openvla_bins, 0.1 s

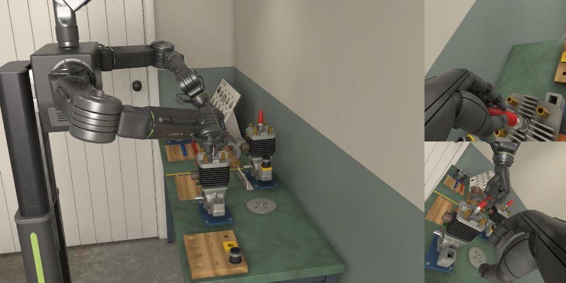R 0 39 1272, 7 79 61, 20 -61 77, 30, tips 13 18 104, 20 61 105, 5 61 105, -8 33 56, -18 33 50. L 2 -20 1495, 0 94 35, -91 -15 39, 7, tips 13 -29 103, 20 -44 104, 3 -52 105, -8 -36 47, -18 -35 43. Base. Camera 776, -2 -94 -34

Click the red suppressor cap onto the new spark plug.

128 128 128 128 128 128 95 128 128 128 128 128 128 128 128 128 128 128 128 128 128 128 128 130 129 128 128 128 0 128 128 128 128 128 128 128 129 127 128 128 128 128 128 128 128 128 128
